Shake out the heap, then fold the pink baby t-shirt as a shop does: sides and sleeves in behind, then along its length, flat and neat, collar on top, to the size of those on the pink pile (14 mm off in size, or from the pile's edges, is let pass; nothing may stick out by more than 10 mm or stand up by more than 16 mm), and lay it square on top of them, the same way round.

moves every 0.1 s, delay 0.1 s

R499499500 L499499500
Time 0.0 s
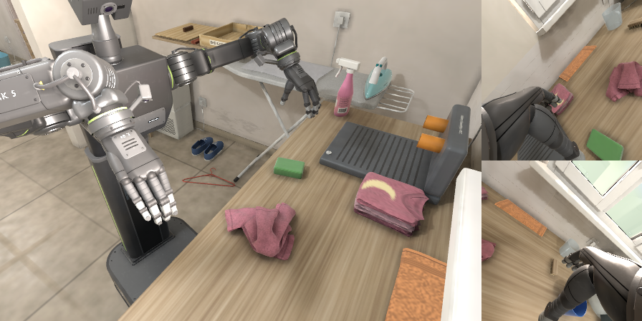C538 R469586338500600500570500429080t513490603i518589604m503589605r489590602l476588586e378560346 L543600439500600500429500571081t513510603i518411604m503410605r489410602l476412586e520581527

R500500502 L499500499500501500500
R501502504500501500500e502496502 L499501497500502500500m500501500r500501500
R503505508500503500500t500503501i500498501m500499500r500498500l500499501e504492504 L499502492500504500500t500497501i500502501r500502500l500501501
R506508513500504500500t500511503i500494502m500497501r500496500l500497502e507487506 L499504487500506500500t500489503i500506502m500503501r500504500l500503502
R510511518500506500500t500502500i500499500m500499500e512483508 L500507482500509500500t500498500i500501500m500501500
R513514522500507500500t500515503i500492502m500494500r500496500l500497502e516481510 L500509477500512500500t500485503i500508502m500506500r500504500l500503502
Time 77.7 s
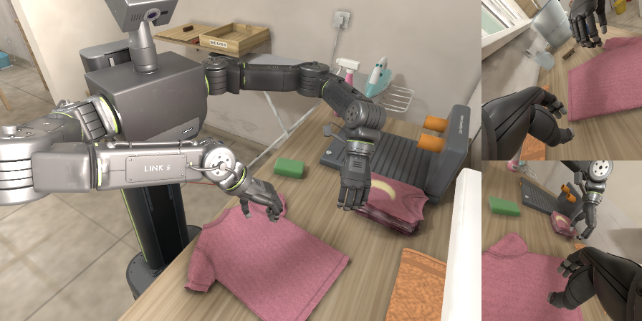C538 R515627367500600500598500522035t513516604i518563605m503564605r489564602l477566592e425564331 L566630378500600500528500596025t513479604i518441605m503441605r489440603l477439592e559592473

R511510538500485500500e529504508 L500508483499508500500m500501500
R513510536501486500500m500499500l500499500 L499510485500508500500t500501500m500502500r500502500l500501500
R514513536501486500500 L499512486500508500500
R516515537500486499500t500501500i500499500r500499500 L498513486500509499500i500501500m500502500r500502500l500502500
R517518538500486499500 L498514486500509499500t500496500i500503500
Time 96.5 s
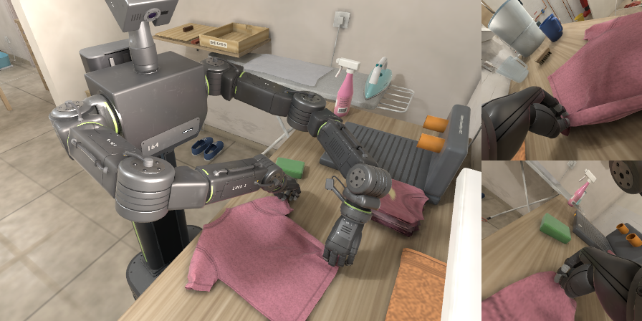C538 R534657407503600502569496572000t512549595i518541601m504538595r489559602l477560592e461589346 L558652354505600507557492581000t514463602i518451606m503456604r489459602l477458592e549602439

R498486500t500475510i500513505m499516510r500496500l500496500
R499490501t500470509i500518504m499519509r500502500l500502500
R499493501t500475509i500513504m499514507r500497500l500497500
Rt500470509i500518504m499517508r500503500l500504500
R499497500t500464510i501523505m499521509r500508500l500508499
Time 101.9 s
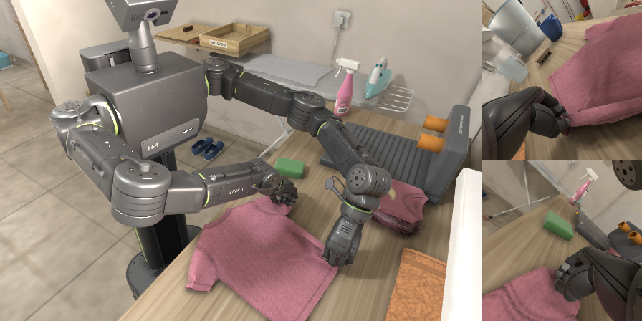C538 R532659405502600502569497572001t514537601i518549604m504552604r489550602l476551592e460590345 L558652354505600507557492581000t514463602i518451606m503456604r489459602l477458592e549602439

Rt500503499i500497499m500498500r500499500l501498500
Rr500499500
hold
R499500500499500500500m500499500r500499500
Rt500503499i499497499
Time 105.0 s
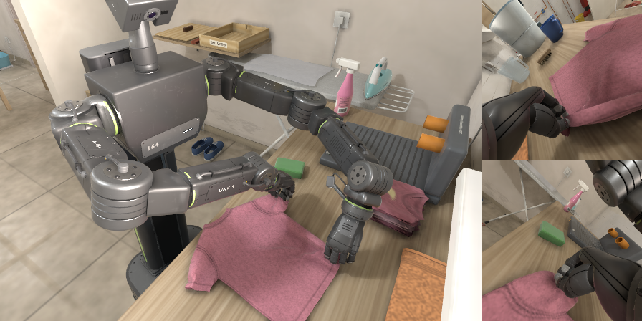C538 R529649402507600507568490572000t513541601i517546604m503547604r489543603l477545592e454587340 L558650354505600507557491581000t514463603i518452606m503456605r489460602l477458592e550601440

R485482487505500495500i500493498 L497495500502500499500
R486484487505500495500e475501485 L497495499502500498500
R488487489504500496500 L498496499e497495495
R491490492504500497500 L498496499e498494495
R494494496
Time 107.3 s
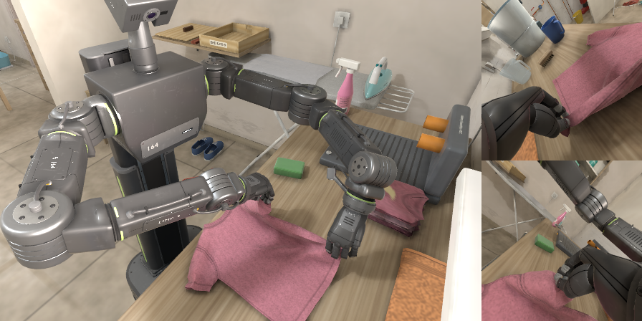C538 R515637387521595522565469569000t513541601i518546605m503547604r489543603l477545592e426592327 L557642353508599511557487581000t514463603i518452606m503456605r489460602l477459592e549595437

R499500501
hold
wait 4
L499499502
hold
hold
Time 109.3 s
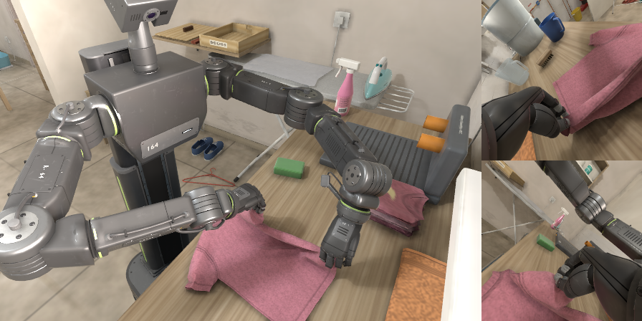C538 R509640381526593527564463568000t513541601i518546605m503547604r489543603l477545592e417600325 L553644348509599514557483581000t514463603i518452606m503456605r489460602l477459592e545595431

R492509493503500498500e489511501 L497506500
R492510493503500497500 L498507500502500498500
R493510494 L498509501
R493510494502500498500 L498509501
R494510495502500498500 L498509501501500499500
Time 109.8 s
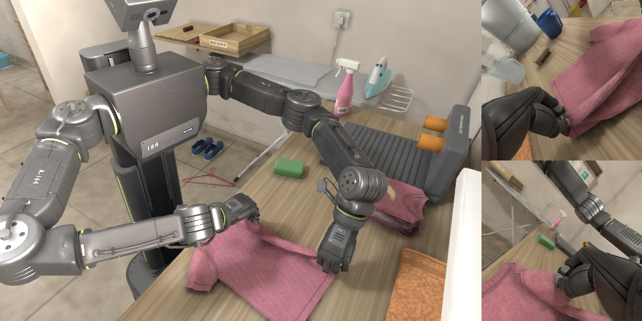C538 R506644377528591530562458566000t513541601i518546605m503547604r489543603l477545592e411604325 L552646347511598516556480580000t514463603i518452606m503456605r489460602l477459592e544596430

R495510496 L499509501
R495511497 L499509502
R496511497 L499509502
R496511497 L500509503
R497511497 L500508503
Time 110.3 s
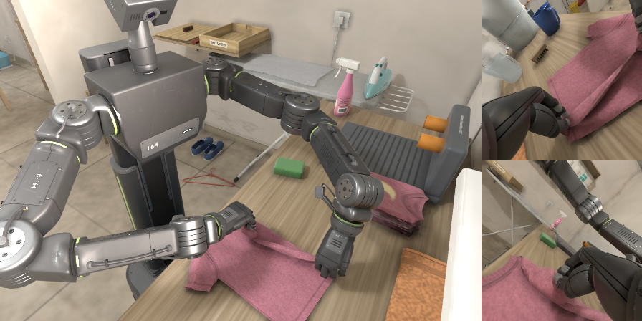C538 R504649375530590532562456565000t513541601i518546605m503547604r489543603l477545592e408608326 L552651347512598517556479580000t514463603i518452606m503456605r489460602l477459592e543598429

R497511498 L500508504
R497510499 L500507503
R497508499 L500506503
R498505499
R499503500 L500502502
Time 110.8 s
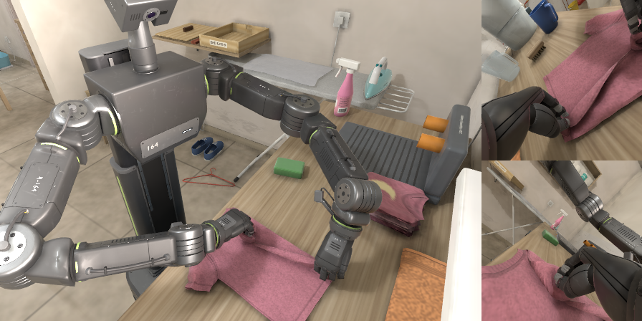C538 R503653374530590532562456565000t513541601i518546605m503547604r489543603l477545592e406611327 L552654348512598517556479580000t514463603i518452606m503456605r489460602l477459592e543600429

L500500502
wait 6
R500499502
hold
hold
hold
R500497502 L500498502
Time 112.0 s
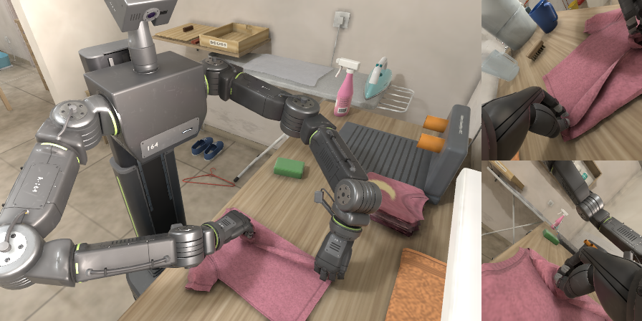C538 R503654374530590532562456565000t513541601i518546605m503547604r489543603l477545592e406612327 L552655348512598517556479580000t514463603i518452606m503456605r489460602l477459592e543600430

R501495502 L501497503
R502492504 L502495504
R503490505 L502494506
R504490506 L503494506
R504492507 L503495506
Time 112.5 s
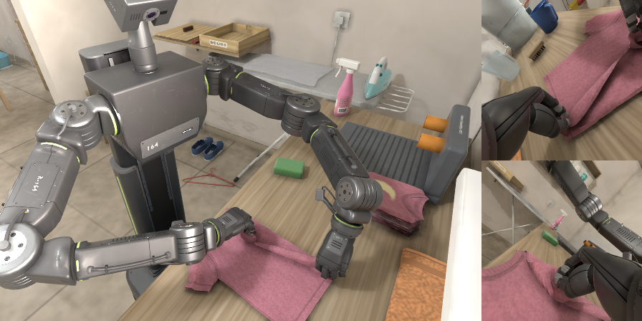C538 R504652375530590532562456565000t513541601i518546605m503547604r489543603l477545592e407611327 L553653349512598517556479580000t514463603i518452606m503456605r489460602l477459592e544600430

R505496507 L503498506
R505501507 L503500506
R505506507e508501500 L503502506
R504508507 L503504506
R504508506 L502504505
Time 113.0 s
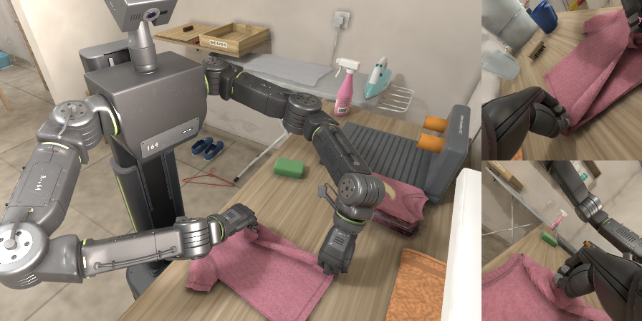C538 R506651377530590532562456565000t513541601i518546605m503547604r489543603l477545592e410610327 L555653351512598517556479580000t514463603i518452606m503456605r489460602l477459592e545600432

R503506505 L502503504
R501504503
hold
hold
hold
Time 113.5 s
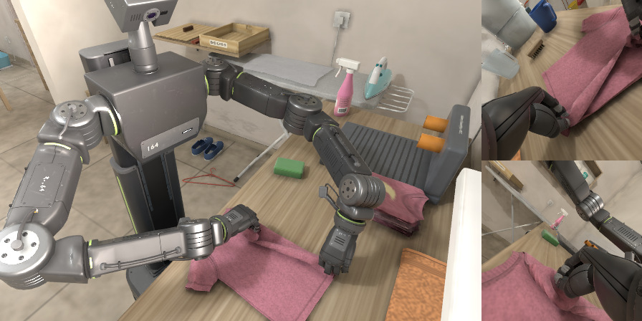C538 R507654378530590532562456565000t513541601i518546605m503547604r489543603l477545592e411611327 L555654352512598517556479580000t514463603i518452606m503456605r489460602l477459592e546600433

R501496503 L499498502
R503492504499500500500 L500497502499500501500
R505486507498500501500 L501494503e501495499
R507482509497500502500 L502492503498500502500
R509479512496500503500 L502489504497500502500
R510478514496500504500 L502488504497500502500
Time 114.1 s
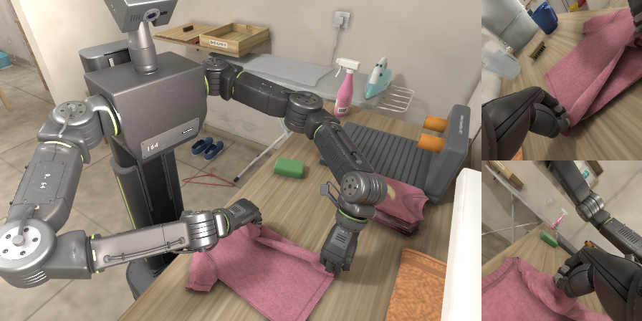C538 R509649380529591530562459566000t513541601i518546605m503547604r489543603l477545592e414608326 L556653352511598515557481580000t514463603i518452606m503456605r489460602l477459592e546599434

R511480515496500504500 L502489504497500502500
R512483515496500504500e525475501 L502490505497500502500
R513488516496500504500 L503491505497500502500
R514493517495500504500 L503493506497500502500
R516496519495500505500 L504494506497500502500
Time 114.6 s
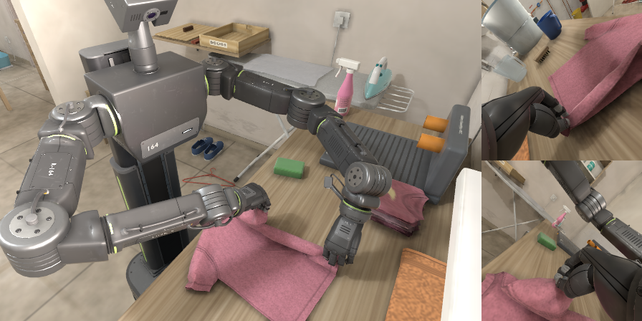C538 R513643386523594525564466569000t513541601i518546605m503547604r489543603l477545592e423598326 L557649353508599511557486581000t514463603i518452606m503456605r489460602l477459592e548598437

R517497520494500505500 L504494507497500503500
R518497521494500505500 L504494507497500503500
R516498520494500505500 L504495507497500502500
R513498517e526484511 L503497506
R509499512497501503500e521488510 L502498505498500501500
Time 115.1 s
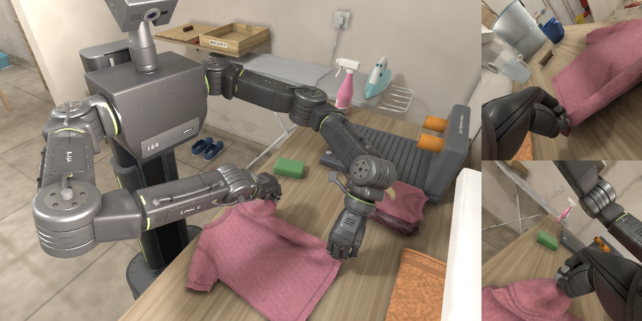C538 R520642394516597517566476571000t513541601i518546605m503547604r489543603l477545592e436590330 L559647356505600507557492581000t514463603i518452606m503456605r489460602l477459592e550599441

R505498507
hold
hold
hold
R499500501
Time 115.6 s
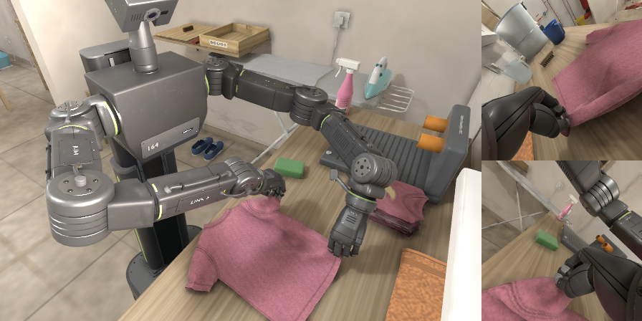C538 R522642396514598515567479571000t513541601i518546605m503547604r489543603l477545592e441586332 L560646356504600506557493582000t514463603i518452606m503456605r489460602l477459592e551599442

hold
hold
hold
R498500501
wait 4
R502502503 L499500502
R505506506 L500502503
R509512511 L502504504499500501500
R512516515 L503506505
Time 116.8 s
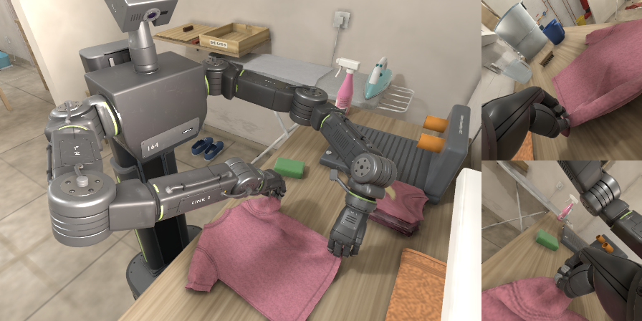C538 R523643396514598515567479571000t513541601i518546605m503547604r489543603l477545592e442587333 L560647357504600506557493582000t514463603i518452606m503456605r489460602l477459592e551599443

R515518518 L504508506498500501500
R515519518 L504508507498500501500
R513517516 L503507506
R509512513 L502505505
R505507508
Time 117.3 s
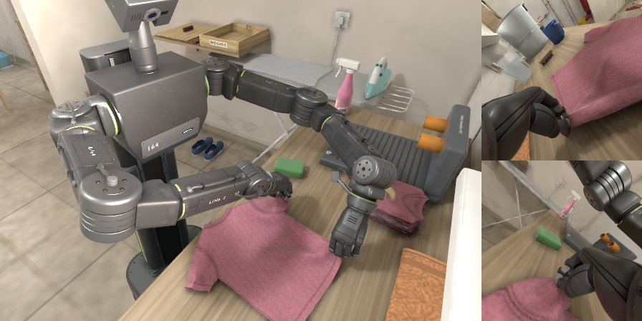C538 R529650403514598515567479571000t513541601i518546605m503547604r489543603l477545592e450590337 L562650359502600503557496582000t514463603i518452606m503456605r489460602l477459592e552601445

hold
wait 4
L498499500
R498499500
hold
hold
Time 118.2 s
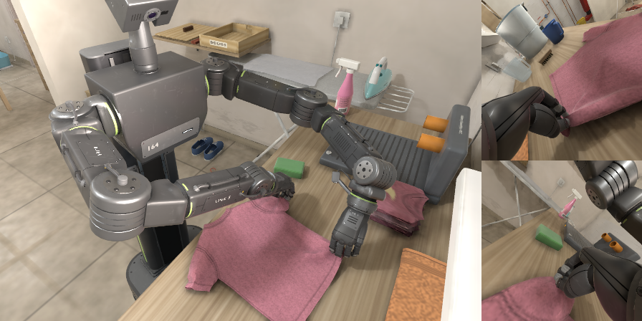C538 R531652405514598515567479571000t513541601i518546605m503547604r489543603l477545592e453591339 L562651359502600503558496582000t514463603i518452606m503456605r489460602l477459592e552602445

hold
R497497498501500498500 L498498499
R494494496503500497500 L497497498501500499500
R490490492505500495500e483507489 L496495497502500498500
R487488489507500493500e475512485 L495493496503500497500
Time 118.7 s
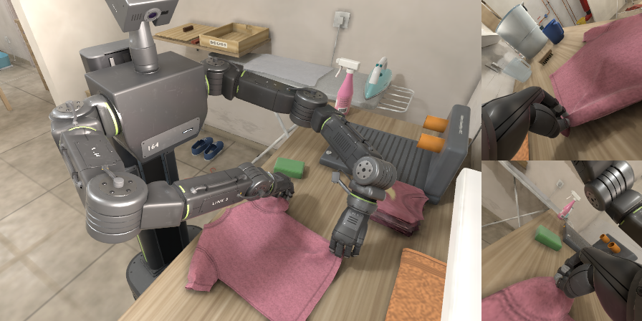C538 R530651404516597517567476570000t513541601i518546605m503547604r489543603l477545592e451592338 L562650359502600504558496582000t514463603i518452606m503456605r489460602l477459592e552602445

R486487487508500492500e469517483 L494492496503500497500
R485488486509500492500e469522485 L493492495504500497500
R485489487508499492500 L493492495504500498500
R485490487508499492500 L493493494504500497500
R486491488508500493500 L493494494503500497500
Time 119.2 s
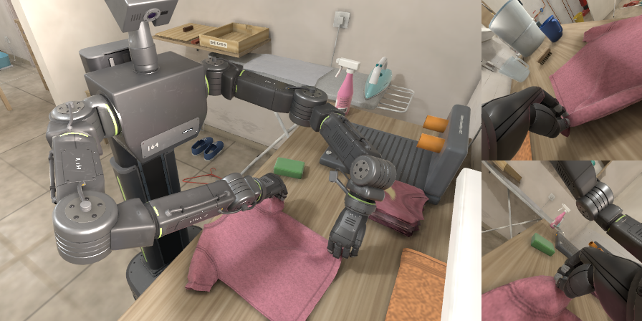C538 R525646398527592528563462567000t513541601i518546605m503547604r489543603l477545592e440597332 L560648357506599509557489581000t514463603i518452606m503456605r489460602l477459592e551599441

R486493487507500493500 L493494494503500497500
R486494488506500494500 L493494494503500498500
R486496488504500496500 L493495494503500498500
R487498488 L493497494503500498500
R488499489502500499500 L493499494503500498500
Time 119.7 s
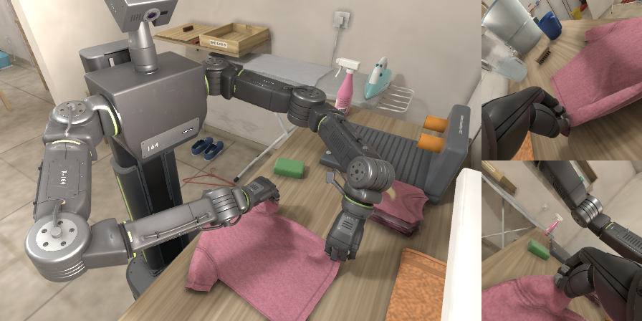C538 R520643393534587535560451563000t513541601i518546605m503547604r489543603l477545592e428607329 L558646354509599513557484581000t514463603i518452606m503456605r489460602l477459592e549597437

R488500489 L493500494503500498500
R489501489 L493501495503500498500
R489502489 L493501495502500498500
R489502490 L494501496502500498500
R489503490 L496502498
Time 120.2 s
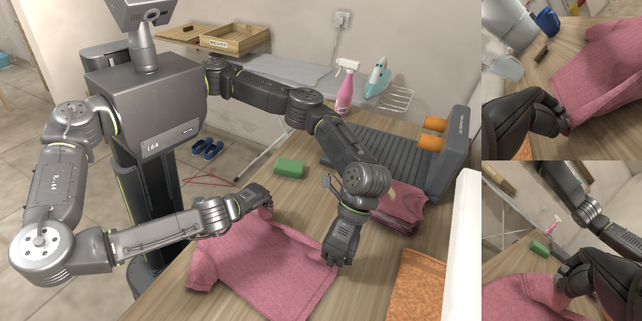C538 R515643388535586537559449563000t513541601i518546605m503547604r489543603l477545592e421610328 L555646351512598517556479580000t514463603i518452606m503456605r489460602l477459592e546596433

R490505491 L497504499501500498500
R491506490499500501500 L497506500501500499500
R491508491e491502500 L497507500501500499500
R491509492 L498508500
R492510492499500501500 L498508501
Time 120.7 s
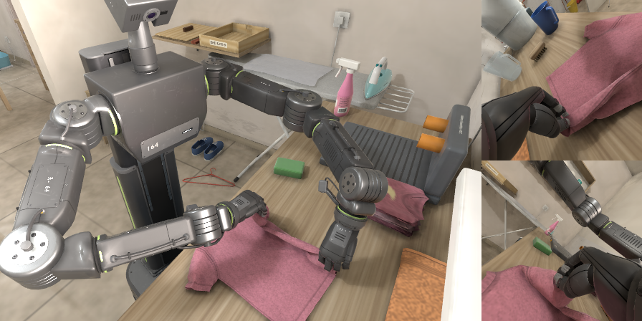C538 R511646384534587536560450563000t513541601i518546605m503547604r489543603l477545592e415612327 L554648350514597519556476579000t514463603i518452606m503456605r489460602l477459592e544597431

R492510493498500501500 L499509502
R492511494 L499509502
R493511494498500502500 L500509503
R493511494498500502500 L500508502
R495509495 L501506502
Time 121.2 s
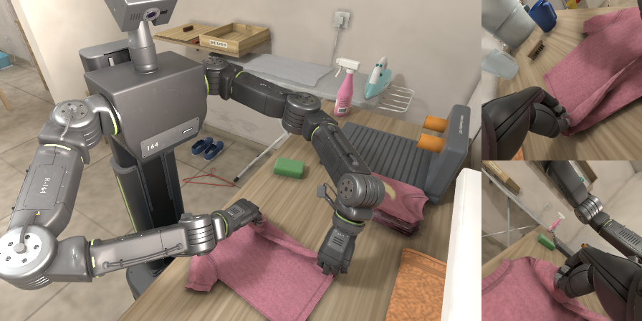C538 R508651380533588534560453564000t513541601i518546605m503547604r489543603l477545592e412613328 L554652350514597520556476579000t514463603i518452606m503456605r489460602l477459592e544598430

R496507497498500501500 L501505502
R498504499499500501500
R498502500 L499501502
hold
hold
hold
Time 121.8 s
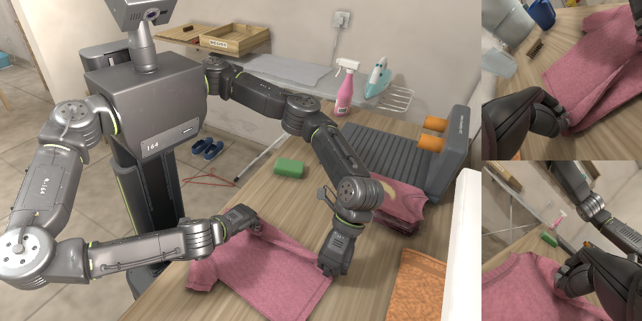C538 R507653379531589533561454565000t513541601i518546605m503547604r489543603l477545592e411614328 L554654351514597519556476579000t514463603i518452606m503456605r489460602l477459592e544600431

hold
hold
R501500501 L500499503
hold
hold
R500499502
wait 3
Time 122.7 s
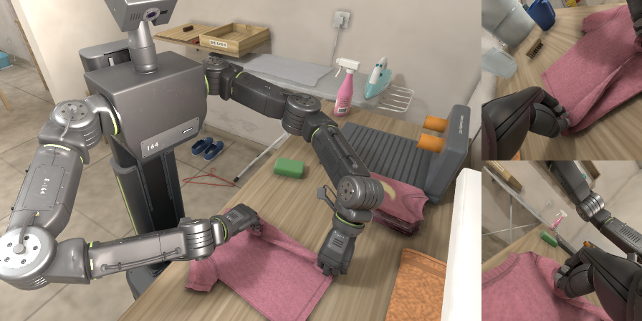C538 R507653379531589533561455565000t513541601i518546605m503547604r489543603l477545592e411614328 L555654351514597519556476579000t514463603i518452606m503456605r489460602l477459592e544600431

R498499501
R497500500499500501500 L499500501
R495500500498500502500
R493501499497500503500 L498500500
R492501499496500503500
R492500499496500503500 L498500500
R493500500496500503500
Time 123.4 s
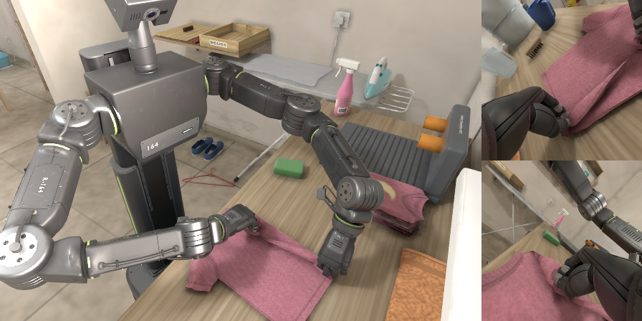C538 R505654378529591531562458566000t513541601i518546605m503547604r489543603l477545592e410612327 L554654351514597519556476579000t514463603i518452606m503456605r489460602l477459592e544600431

R495500500
R497500501498500502500 L499499501
R498500501
hold
hold
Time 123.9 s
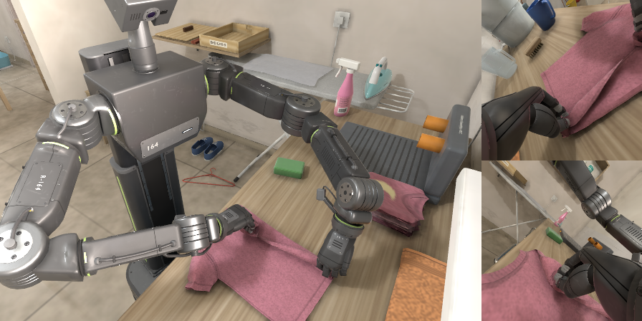C538 R503654378526593527564462567000t513541601i518546605m503547604r489543603l477545592e410610327 L554654350514597519556476579000t514463603i518452606m503456605r489460602l477459592e544600430

R499499501499500501500 L499499501t500488495
R499499500498500502500t501502499i499496498m500499500r500502500l500502500 L498499500499500501500t500493497i499509496m500501499r500498500l500498500
R498498500497500503500t500492502i500503500m500504501r500507500l500505500e506490498 L497499499498500502500t499504500i500500498m500495500r500492500l499491501
R497498499495500504500t500488503i500504500l499507500 L497498499497500502500t499506501i500500499l500493500
R497497499494500506500t500482503i500509501m500510501r501508499l499511500 L497498499496500502500t499513502i500494500m500490501r500487500l501491500
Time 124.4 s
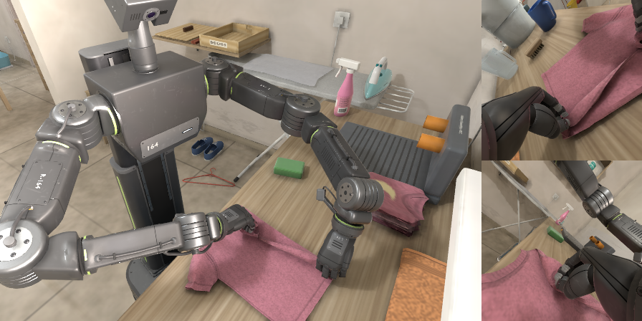C538 R503654377524594525565466568000t512537602i517548605m503548605r489547602l477548592e410608326 L554654350513597518556478580000t513465603i517451605m503454604r489455602l476454592e544600430

R497497498493500507500t500491502i500504501m500503501r500504500l500505500 L496497498495500503500t499508502i500496501m500495501r500494500l500495499
R497497497493500507500t500491501i500507500m500506500r500508500l500507500 L496498498495500503500t500510501i500492500m500492501r500491500l500491500
R496497497493500506500t500498500i500502500m500501500r500504500l501503500 L497497498495500503500t500502500i500498500m500499500r500498500l500496500
R496495497494500504500t500493500i500507500m500507500r500508500l501508500 L497496498496500503500t500506500i500494500m500494500r500494500l500492500
R496493497496500504500t500498500i500502500m500502500r500502500l500502500 L496494498496500503500t500501500i500499500m500499500r500499500l500498500e501497499
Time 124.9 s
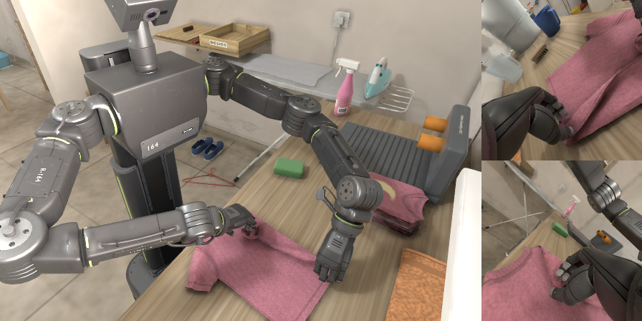C538 R502653376515597516567478571020t513523604i518556605m503556605r490557602l477558592e413602325 L553654348509599512557485581019t513477605i518445605m503445605r489444602l477444592e545601432

R496490498497500503500t500494500i500506500m500506500r500506500l500506500 L496491498496500503500t500506500i500494500m500494500r500494500l500493500e501496500
R496488498497500503500 L496488499t500506500i500495500m500494500r500494500l500494500
R496486498497500503500t500496500i500504500 L497485499497500502500i500495500m500495500
R497485498497500503500 L498484500497500502500
R497482498497500503500 L499482502496500503500
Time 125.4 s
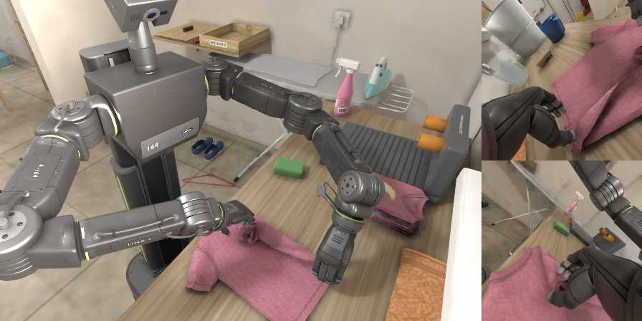C538 R500649374511599511568484572034t512516604i518563605m503563605r490563602l477565592e413598325 L551650347506600507557491581034t512484605i518438606m503437605r489437602l477435592e546600433

R497480498497501503500 L500479505496499503500
R497478498496502503500e501481499 L502477509496498503500
R497477499496502503500 L503476510496498503500
R497480499497502503500 L503478510496498503500
R498485500498502503500 L502483509497498502500
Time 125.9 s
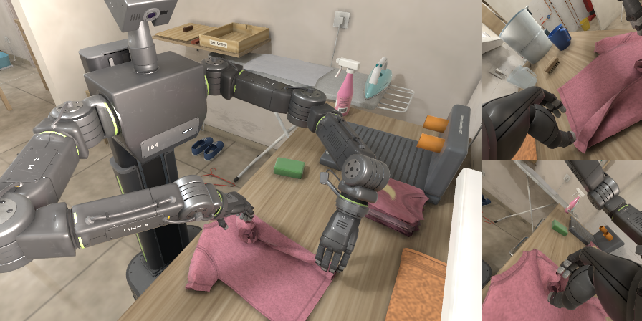C538 R499641373507600506570490571034t512516604i518563605m503563605r490564602l477565592e413591324 L552641349502600502556498583035t512484605i518437606m503437605r489436602l477435592e549597438

R499491500 L501489506
R499495500
hold
hold
hold
hold
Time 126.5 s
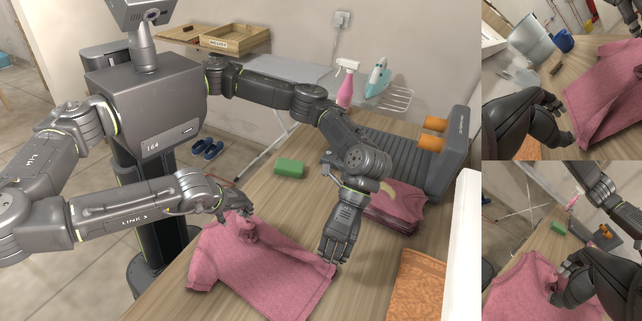C538 R498638372505600505571493570034t512516604i518563605m503563605r490564602l477565592e413588324 L552638350500600500555500584035t512484605i518437606m503437605r489436602l477435592e551596441

R502500503499499501500t500497500i500502500m500503500r500502500l500503500 L500500502499500501500t500501500i500499500m500499500r500499500l500499500
R504500506497499502500t500498500m500502500l500502500 L500501503497500502500t500502500i500498500m500498500l500498500
R509501509495498504500t500493500i500507500m500507500r500507500l500507500 L500503505495501504500t500504500i500496500m500496500r500496500l500496500
R512502513493497506500t500498500i500502500m500502500r500502500l500502500 L501505507493501505500t500502500i500498500m500498500r500499500l500498500
R515504516492496507500t500494500i500506500m501506500r500506500l500506499 L502507509491501506500t500506500i500495500m500495500r500494500l501496500
R517505517491495508500t500498500i500502500m501502500r500502500l500501499 L502509510490502507500t500502500i500498500m500499500r500498500l500498500
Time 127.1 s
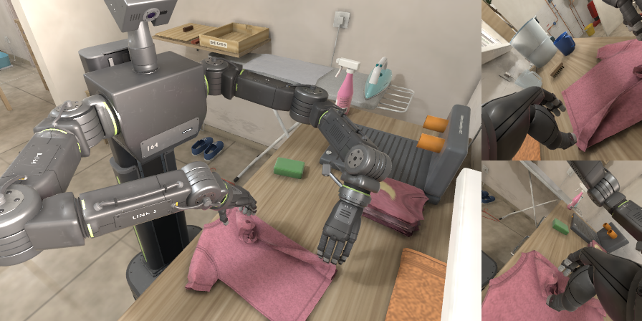C538 R501638374501600501570499572044t512511604i518568605m503568606r490568602l477571592e419587325 L552638351497600495555506583041t512487605i518434606m503434605r489434602l477432592e552599443

R517505517491495508500t500493500i500507500m500507500r500507500l501504500 L502510510489502507500t500506500i500494500m500494500r500493500l500494500
R516506516491495508500t501498500i500502500m500502500r500502500l500501500 L502510509489502507500t500502500i500498500m500498500r500498500l500498500
R512506514492496507500t501493500i500506500m500506500r500506500l500506499 L501511507491501506500t500505500i500495500m500495500r500495500l500496499
R509508510493497506500t500490500i500510500m500510500r500510500l500508497e528491512 L501512506493501505500
R505511506494498504500t500488500i500511500m500512500r500511500l500511496e520496509 L499514504495500504500
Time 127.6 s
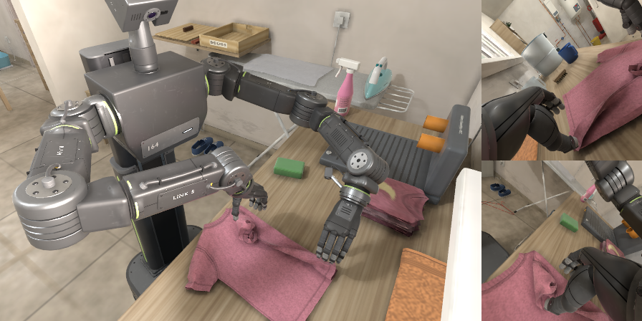C538 R507641380490599488564516576055t513505605i518574606m503574606r489574602l477574592e435583330 L553643354487597481556523580051t512493605i518429606m503429606r489428602l477427592e553606451

R501514503r500508500l499508496 L499516502496500503500
R499518500497500502500 L498519501497500502500e497510499
R498521500 L498520500
R498520499 L497518499498500501500
R497517499499500500500 L497514499
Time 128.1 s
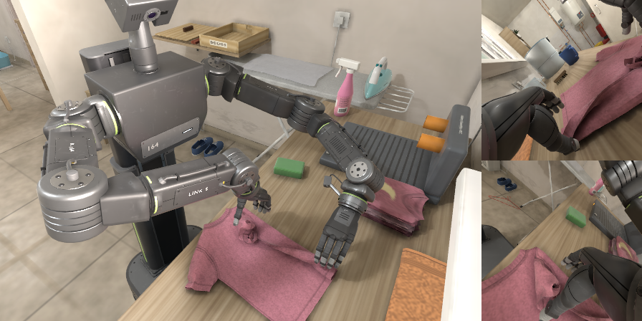C538 R508647381485597482562523575079t513493604i518585606m503585606r489586603l477582589e440584332 L553650354483595476555530578056t512495605i518426606m503426605r489425602l477424591e552611452

R496509497499500500500 L496508497
R494504495 L495503496
R492501492 L493501494
R491499490 L492500493
R490499488 L491499491
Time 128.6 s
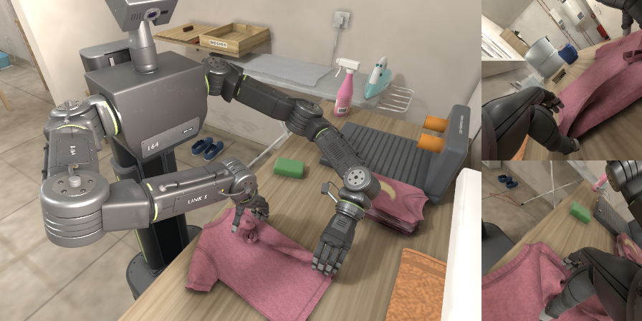C538 R507651380485597481562524575079t513493604i518585606m503585606r489586603l477582589e439586331 L552653353482595474555531577056t512495605i518426606m503426605r489425602l477424591e551614451

R489498486 L491498490
R488499486 L490498490
R488499486 L491498490
R489499487 L491498490
R490500488 L492498491
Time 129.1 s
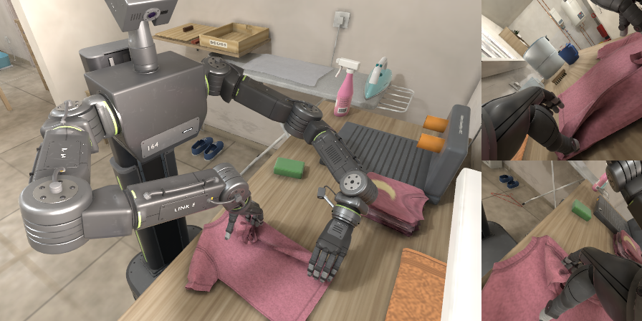C538 R503651374485597481562524575079t513493604i518585606m503585606r489586603l477582589e433586329 L549653349482595475555531578056t512495605i518426606m503426605r489425602l477424591e550614447

R491500488 L492498492
R492501488 L492498492
R492501488e489498497 L492498491
R492501488 L492498491
R491501489 L493498492
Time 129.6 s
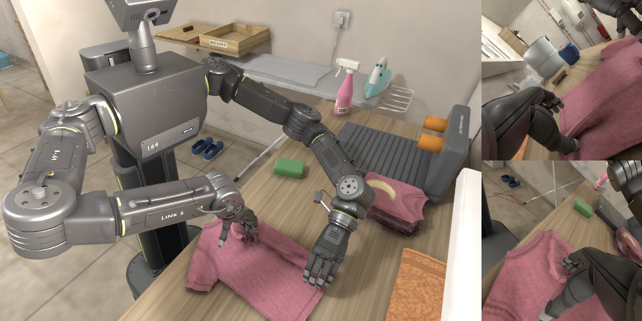C538 R499651369485597481562524575079t513493604i518585606m503585606r489586603l477582589e428587327 L546653345482595475555531578056t512495605i518426606m503426605r489425602l477424591e548614444

R491501489 L492498492
R491501488 L492499492
R491501488 L492499492
R490501487 L492500491e494496488
R490501488 L492500491
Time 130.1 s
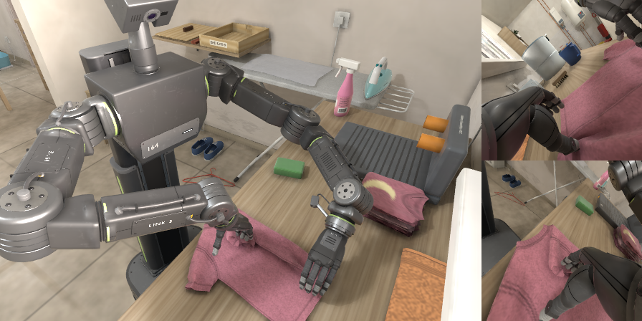C538 R496652363485597481562524575079t513493604i518585606m503586606r489586603l477582589e423587326 L543653341482595475555531578056t512495605i518426606m503426605r489425602l477424591e547614440

R490501488 L492500491
R490501489 L492500492
R491501490 L492499493
R492499492 L493499494
R494495494501500499500 L493495494501500499500
